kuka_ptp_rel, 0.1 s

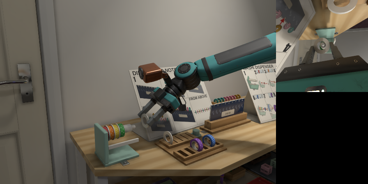R joints -39 15 96 51 36 -84, 671 625 110, 19 74 -65, -98 9 -18, 50. Base. Camera 115 1070 371, 78 -58 -22, -59 -81 0

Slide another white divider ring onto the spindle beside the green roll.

PTP_REL {A1 -0.24, A2 0.36, A3 -0.31, A4 -0.05, A5 -0.20, A6 0.17}
GRIP(47.6)
